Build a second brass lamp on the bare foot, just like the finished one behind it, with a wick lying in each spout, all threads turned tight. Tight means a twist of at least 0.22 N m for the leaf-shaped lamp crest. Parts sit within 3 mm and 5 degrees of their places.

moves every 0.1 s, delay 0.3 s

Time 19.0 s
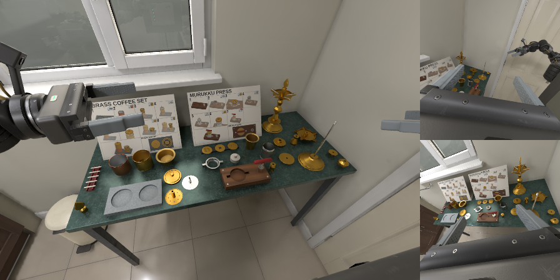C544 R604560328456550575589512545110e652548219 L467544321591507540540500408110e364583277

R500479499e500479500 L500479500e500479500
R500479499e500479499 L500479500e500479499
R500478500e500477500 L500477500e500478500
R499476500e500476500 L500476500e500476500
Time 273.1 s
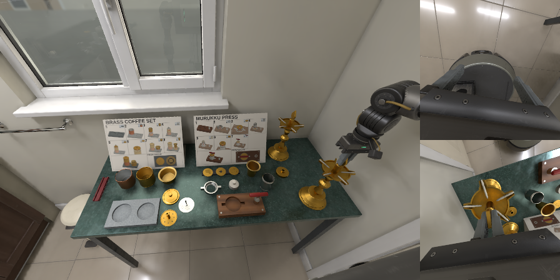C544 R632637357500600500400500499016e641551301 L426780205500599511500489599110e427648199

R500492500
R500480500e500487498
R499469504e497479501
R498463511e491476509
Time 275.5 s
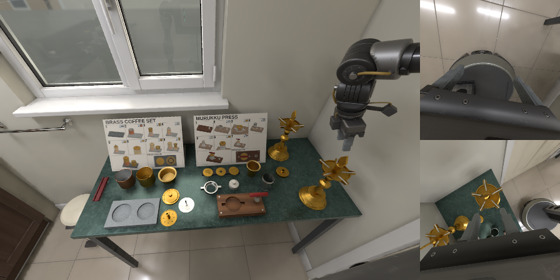C544 R617608355535594497485502401044e623519312 L426780205500599511500489599110e427647198

R496497499500491498500
hold
hold
hold
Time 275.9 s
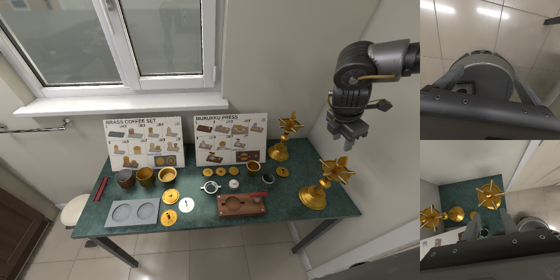C544 R613605354541591507516500401044e622517311 L426780205500599511500489599110e427648199

hold
hold
hold
hold
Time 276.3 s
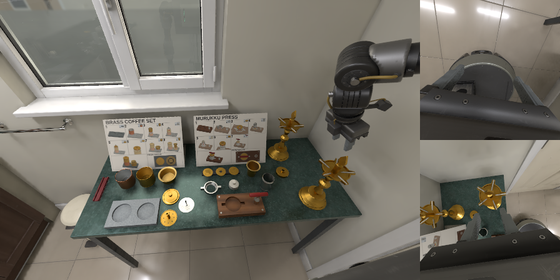C544 R613605354542591508519500402044e622517311 L426780205500599511500489599110e427648199

hold
hold
hold
hold
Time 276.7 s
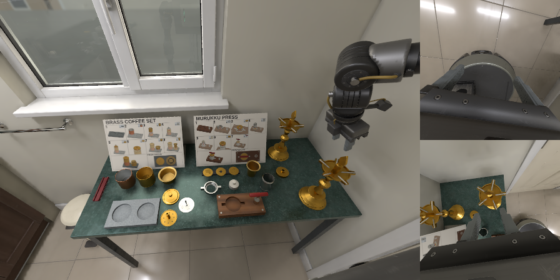C544 R613605354542591508519500402044e622517311 L426780205500599511500489599110e427648199

hold
hold
hold
hold
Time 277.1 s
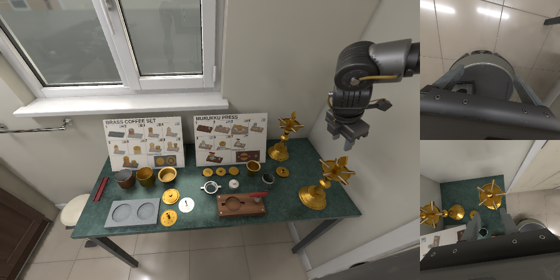C544 R613605354542591508519500402044e622517311 L426780205500599511500489599110e427648199

done
